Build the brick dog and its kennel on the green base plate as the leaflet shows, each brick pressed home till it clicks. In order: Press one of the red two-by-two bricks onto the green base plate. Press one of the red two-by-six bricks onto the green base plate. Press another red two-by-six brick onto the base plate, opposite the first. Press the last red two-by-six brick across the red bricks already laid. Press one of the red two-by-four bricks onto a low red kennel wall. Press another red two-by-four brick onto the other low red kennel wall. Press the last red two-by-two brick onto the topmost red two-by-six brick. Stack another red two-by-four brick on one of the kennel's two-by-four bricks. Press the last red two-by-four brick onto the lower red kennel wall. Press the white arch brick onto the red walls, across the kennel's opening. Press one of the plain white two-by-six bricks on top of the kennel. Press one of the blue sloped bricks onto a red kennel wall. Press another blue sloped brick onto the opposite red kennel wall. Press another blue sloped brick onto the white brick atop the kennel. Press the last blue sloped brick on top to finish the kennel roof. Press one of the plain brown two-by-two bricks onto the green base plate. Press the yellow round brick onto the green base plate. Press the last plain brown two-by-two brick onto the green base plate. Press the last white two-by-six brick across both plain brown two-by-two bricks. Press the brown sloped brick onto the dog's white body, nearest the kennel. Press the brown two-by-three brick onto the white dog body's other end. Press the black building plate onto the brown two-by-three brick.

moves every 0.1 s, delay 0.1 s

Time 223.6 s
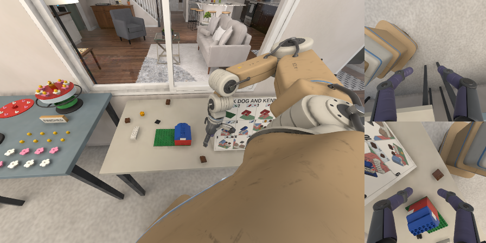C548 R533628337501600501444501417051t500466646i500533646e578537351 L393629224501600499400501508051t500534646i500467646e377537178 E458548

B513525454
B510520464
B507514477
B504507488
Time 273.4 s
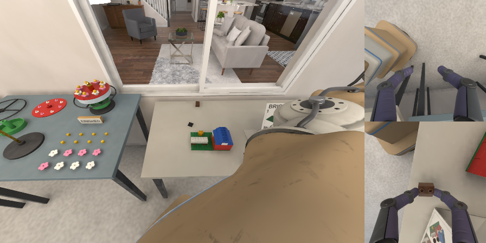C548 R584647316500600500473500596024t500480645i500522646e616532311 L393628224500600499400500508051t500534646i500467646e373537180 E458548

R501462501500468500500
R501464506500467499500
R501467512500467499500
R500476522500467500500e497492499
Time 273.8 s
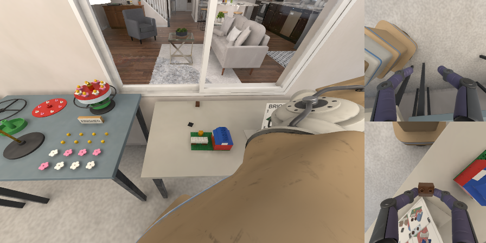C548 R584631318500600501433500574024t500480645i500522646e618521302 L392628224500600499400500508051t500534646i500467646e373537180 E458548

R496487530500467500500e497503512
R487495530500467500500e494511525
R478498526500468499500
R471499521500467499500
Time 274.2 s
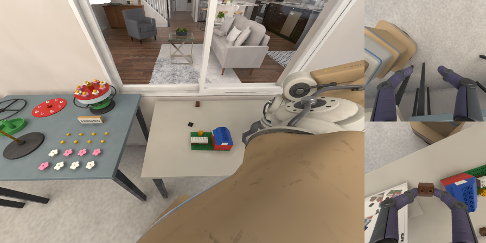C548 R581626329499600500408499539024t500480645i500522646e616521306 L392628224500600500400500508051t500534646i500467646e373537180 E458548

R467499518500467500500
R466499514500468500500
R465498513501468500500
R466498513501468500500
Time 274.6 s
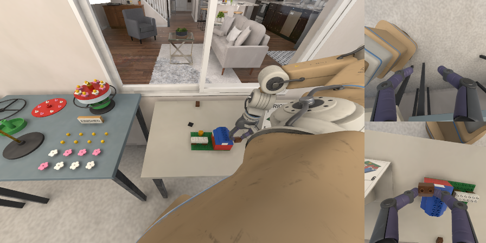C548 R566626338500600500401500484024t500480645i500522646e610529321 L393627224500600499400500508051t500534646i500467646e373536180 E458548

R465499513501468500500
R465499512501468500500
R466500511500469500500
R470501510500472499500
